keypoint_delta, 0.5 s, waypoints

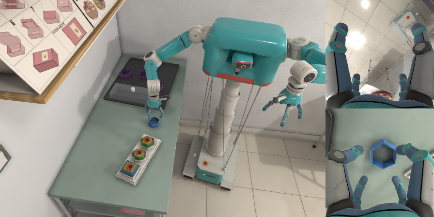R -43 998 986, 0 100 -2, -51 -1 -86, 77, tips 0 -45 123, 45 0 123, 0 45 123, -45 0 123. L 529 706 710, 0 100 0, -95 0 33, 126, tips 0 73 123, 73 0 123, 0 -73 123, -73 0 123. Base. Camera 1929, 1 69 72, 100 -1 0

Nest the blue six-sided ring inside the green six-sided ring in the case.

R495526487502500505499501497t500500500i500500500m500500500r500500500 L500500499r500500500 B500500500
